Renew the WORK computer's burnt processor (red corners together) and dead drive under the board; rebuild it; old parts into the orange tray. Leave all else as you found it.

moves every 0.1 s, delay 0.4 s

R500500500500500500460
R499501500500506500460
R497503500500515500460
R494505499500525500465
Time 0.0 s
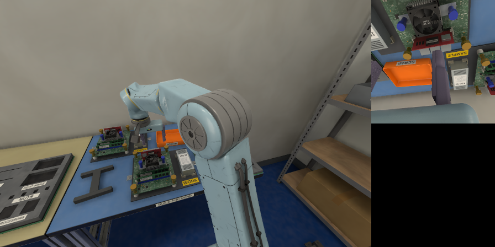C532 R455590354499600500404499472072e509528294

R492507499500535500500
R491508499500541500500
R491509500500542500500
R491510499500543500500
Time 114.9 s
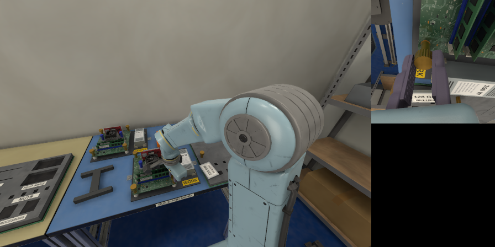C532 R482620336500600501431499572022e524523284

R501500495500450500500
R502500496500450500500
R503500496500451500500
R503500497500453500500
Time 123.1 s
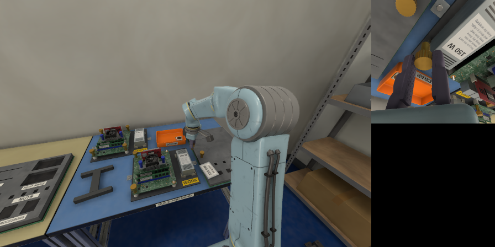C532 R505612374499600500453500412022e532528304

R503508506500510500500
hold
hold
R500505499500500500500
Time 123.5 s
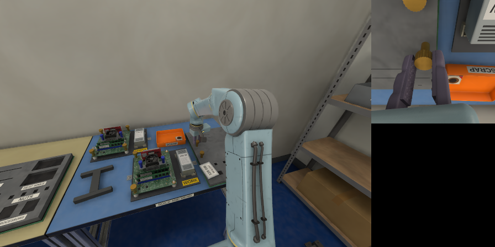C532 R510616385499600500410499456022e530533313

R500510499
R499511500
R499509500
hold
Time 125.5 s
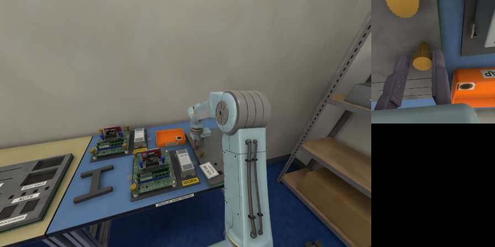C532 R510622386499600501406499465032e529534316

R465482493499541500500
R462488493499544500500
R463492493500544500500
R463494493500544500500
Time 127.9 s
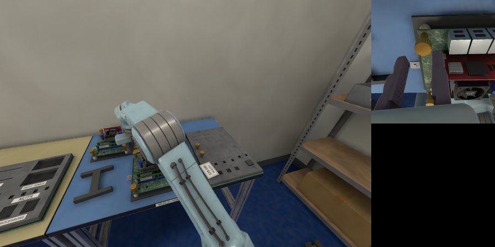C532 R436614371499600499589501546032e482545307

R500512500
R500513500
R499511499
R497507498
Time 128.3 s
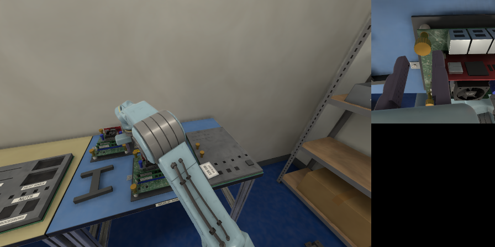C532 R436614371499600500589501546032e482545307

R497503498
hold
R499501500500500500468
hold
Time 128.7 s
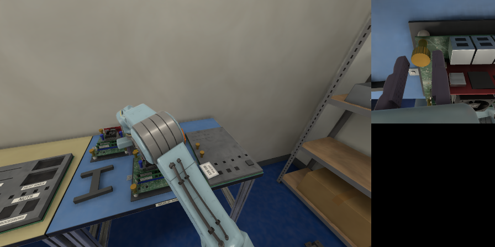C532 R436619371499600500589501546032e481546307

hold
hold
R500500500
hold
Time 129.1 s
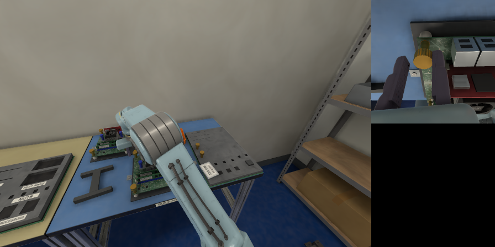C532 R435620371499600500589501546031e480546307

hold
hold
R499500501500488500500
R499500502500475500500
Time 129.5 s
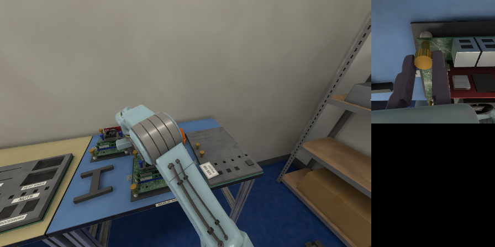C532 R435620371499600500589501546022e480546307

R498500503500461500500
R496500503500450500500
R496500502500446500500e510501514
R495500501500445500500e510502514
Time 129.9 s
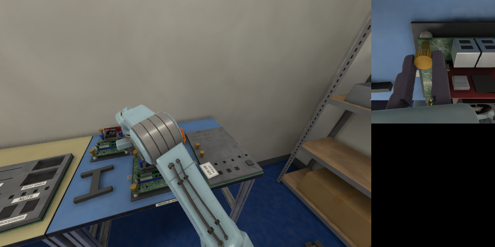C532 R435620371499600500586501552021e481546308

R495500500500445500500
R495500499500445500500
R495500498500446500500
R496500497500445500500
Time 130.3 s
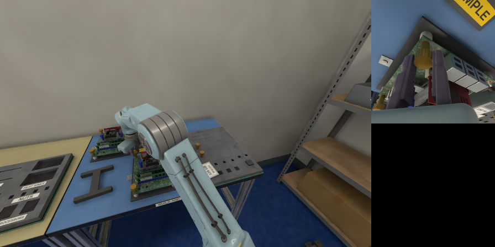C532 R434620372499600500532500595021e484547312

R496500496500445500500
R497500495500445500500
R498500495500445500500
R499500494500445500500
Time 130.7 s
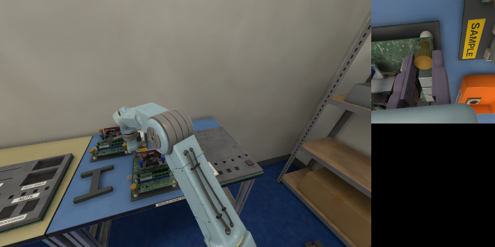C532 R431620372499600500451500587021e487548317

R501500494500445500500
R502500494500445500500e512500509
R503500495500445500500
R504500495500446500500
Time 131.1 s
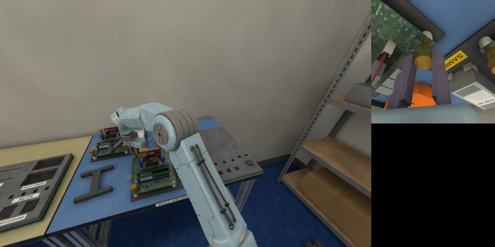C532 R430620370499600500403499522021e491548320

R504500496500446500500
R505500497500447500500
R505500498500448500500
R506500499500448500500
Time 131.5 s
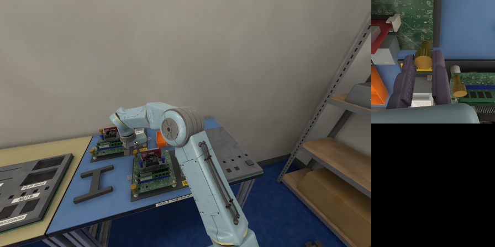C532 R430620368499600500418500443021e495548323

R505500500500448500500
R505500501500448500500e512504511
R505500502500449500500
R504500503500450500500
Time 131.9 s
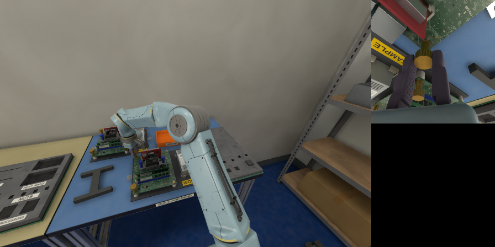C532 R432620367499600500485500401021e500548326

R503500503500451500500e510508512
R503500504500450500500e513513518
R502500504500450500500e515520525
R501500504499449500500e516527530
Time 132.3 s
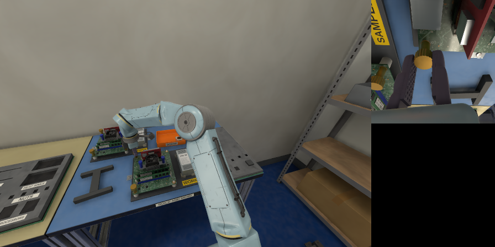C532 R434620367500600500561500420021e504550330

R500500504499452500500e512528527
R499500503499461501500e506519516
R499500502499472501500
R499500501499485500500
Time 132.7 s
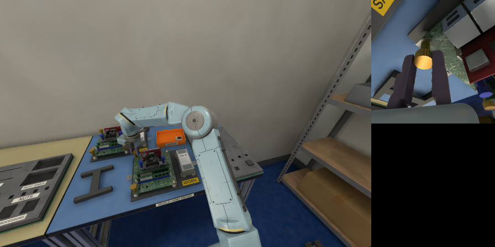C532 R435620369500600501599500484021e510555338

hold
hold
R500500500500500500510
R500500500500500500508
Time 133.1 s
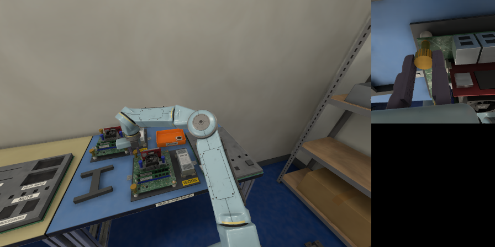C532 R435620370500600500590500543021e513563345

hold
hold
R500500500500501501500
R501500499500509500500
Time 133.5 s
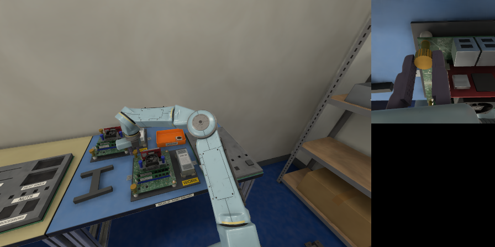C532 R435620370500600500589500546022e512563345

R503500499500520500500
R503500497500533500500e500488491
R503501495500544500500e492475478
R500500493500548500500e486471471
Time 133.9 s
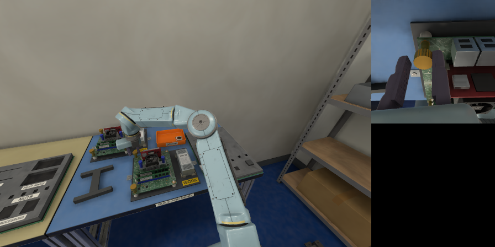C532 R435620371500600500589500545030e513563345

R499499494500549500500e488480477
R498500496500549500500
R497500496500549500500
R496499495500549500500
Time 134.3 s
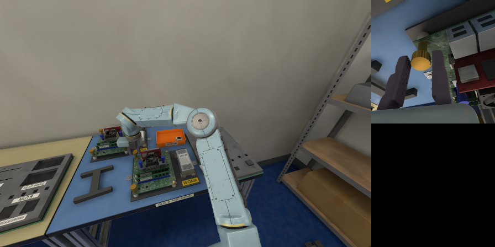C532 R436621369500600500600500500030e512557340

R495500496500550500500
R494500498501550500500
R494500499501552500500
R494500500500553500500e490499494
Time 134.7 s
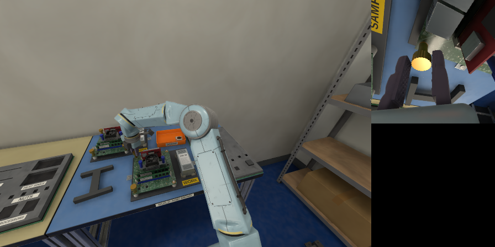C532 R435620367500600500573500432030e507551332

R493500501500553500500e490500496
R494500502500552500500
R495500503500552500500
R495500505500554500500
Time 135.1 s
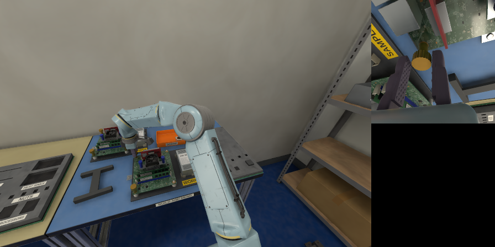C532 R433620366499600500505500400030e503549328

R496500506500555500500
R498500506500556500500
R499500506500556500500
R500500506500556500500
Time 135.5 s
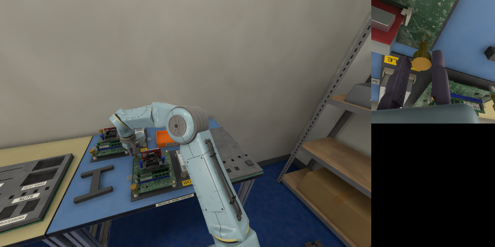C532 R431620367499600500431500428030e498549325

R502500506500555500500e494501497
R503500507500555500500
R505500506500555500500
R505500503500555500500
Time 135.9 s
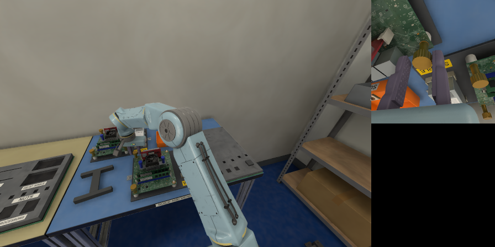C532 R429620369500600500400500504030e493549322

R506500502500555500500
R506500502500555500500
R507500500500555500500
R507500499500555500500
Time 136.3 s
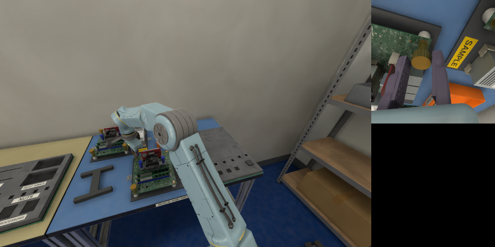C532 R431620372500600500436500577030e490549320

R505500498501548500500
R502500496501536500489e498496492
R500500496500522500500
R501500499500509500500
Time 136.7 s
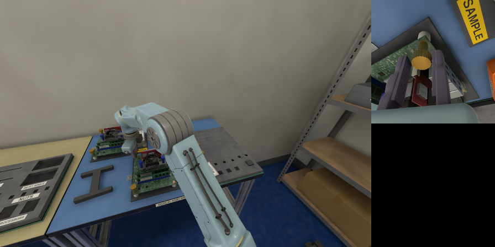C532 R433620373500600500515500599030e487547316

R500500499
R500500500500500500493
hold
hold
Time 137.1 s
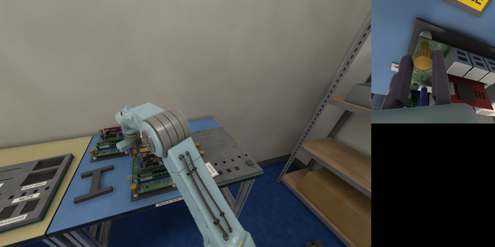C532 R434620371500600500566500575023e485546312

hold
R499500500500488500500
R498500501500474501500
R497500501500460501500
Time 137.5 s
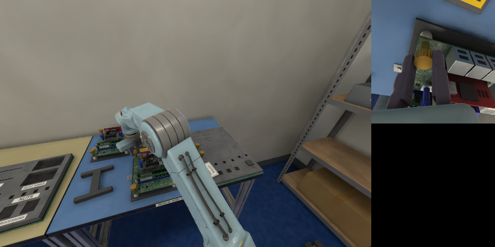C532 R434620371500600500567500574022e485546312

R496500501500450500500
R495500500499446500500
R495500499499445500500
R495500498500444500500
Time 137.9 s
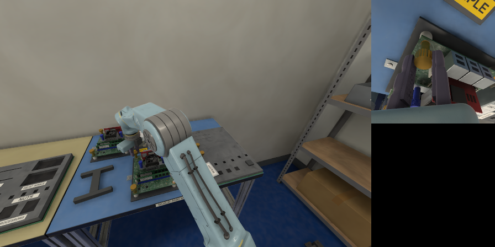C532 R434620372499600500545500589022e486546313

R496500497500444500500
R496500496500445500500e509503510
R497500495500444500500
R498500495500444500500
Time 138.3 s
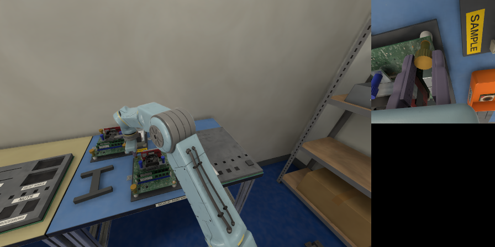C532 R432620372499600500465500594022e488547317

R499500494500445500500
R500500494500444500500
R501500494500445500500
R503500495500446500500
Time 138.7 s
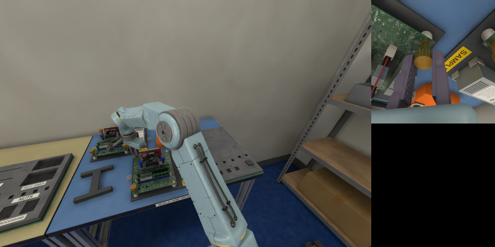C532 R430620370499600500407499536022e492548321

R503500496500447500500e512501508
R504500496500447500500e512501509
R505500497500448500500e511501508
R505500498500447500500e511502508
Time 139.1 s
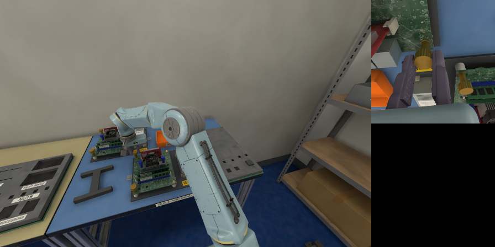C532 R430620368499600500411499454022e495548324

R505500499500447500500e511502508
R505500500500448500500e511503508
R505500501500449500500
R505500502500449500500
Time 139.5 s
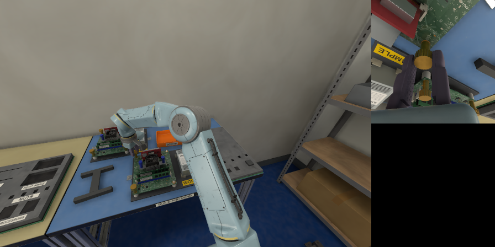C532 R432620367499600500472500404022e500549327

R504500503500450500500
R503500503500450500500
R503500504500451500500
R502500504500451500500e508510512
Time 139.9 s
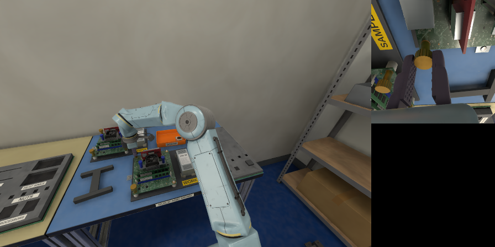C532 R434620367500600500549500413022e505550331

R501500504500450500500e513520523
R500500504499449500500e515529530
R499500504499457501500e510526524
R499500503499468501500e505515513
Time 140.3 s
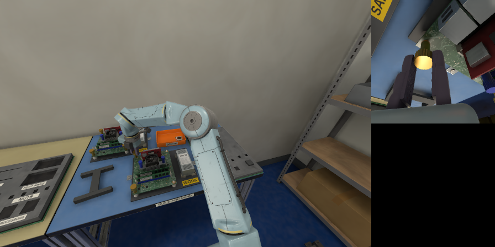C532 R435620368500600500596500471022e508552334

R499500501500482501500
hold
R500500500
R500500500499500500500
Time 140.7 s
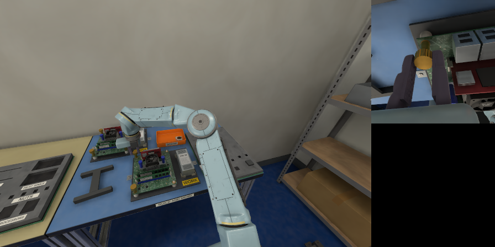C532 R435620370500600500593500538022e513562344

hold
hold
R500500500500500500510
R500500500500500500508
hold
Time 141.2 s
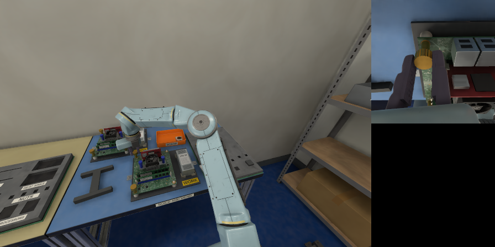C532 R435620371500600500588500547022e513564345

hold
R500500500500501500500
R502500499500510500500
R503500498500522500500
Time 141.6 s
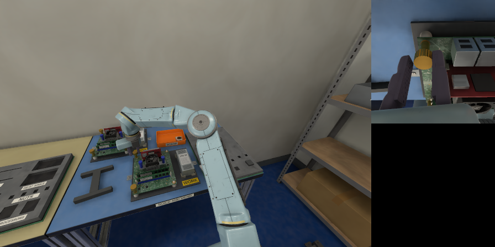C532 R435620371500600500588500547030e513563345

R503500497500536500500e499485488
R502500495500545500500e491473475
R500499493500548500500e487472471
R499499494500549500500e489481479
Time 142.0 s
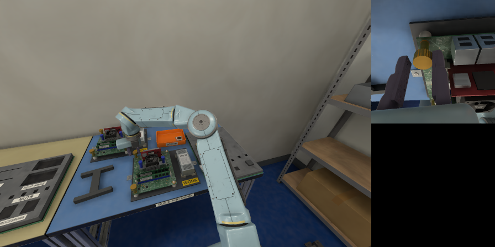C532 R436620370500600500593500537030e513563345

R498500496500549500500e493490488
R497500496501550500500e493493490
R495500495501550500500e492494490
R495500496500551500500e491495491
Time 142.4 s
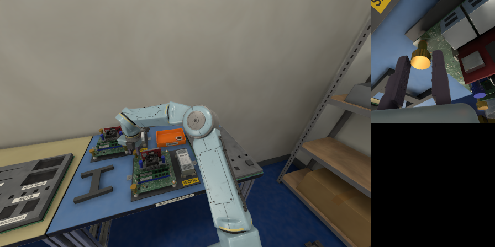C532 R436620368500600500596500471030e510554337

R494500498500551500500e490496492
R494500499500551500500
R494500500500552500500
R494500501500552500500
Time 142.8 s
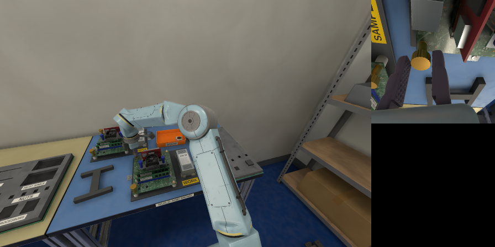C532 R435620366500600500550500413030e506550332

R493500502500553500500
R494500504500554500500
R496500505500555499500
R497500506500555499500e490502496
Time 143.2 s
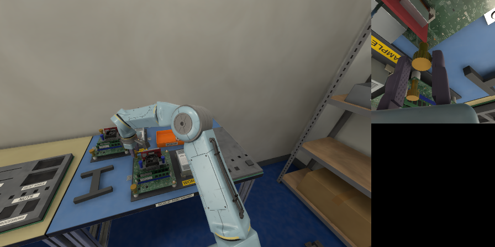C532 R432620366499600500474500404030e502549328

R498500506500555500500e492502497
R499500507500555500500e492501495
R500500507500555500500e491500494
R502500506500556500500e492500494
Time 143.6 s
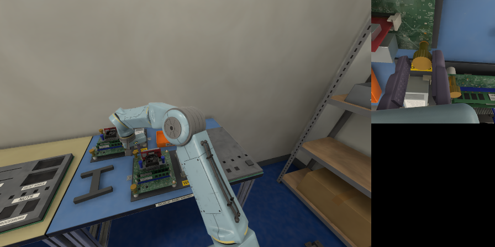C532 R430620368500600500411500454030e496549324

R504500506500556500500e493499493
R504500505500555500500e494499493
R505500504500555500500e494498493
R506500502500555500500e495497491
